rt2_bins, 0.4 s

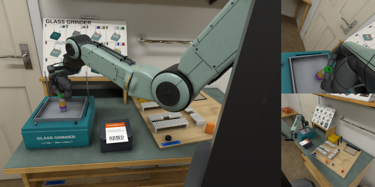R 163 686 156, 1 5 -100, 24 97 5, 8, tips 23 36 128, 25 74 130, 8 53 86, -13 49 76. Base. Camera -291 122 509, 81 38 -44, 44 -90 5

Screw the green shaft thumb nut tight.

0 128 128 128 128 128 99 255 127 129 127 128 127 128 128 128 123 128 129 125 128 128 128
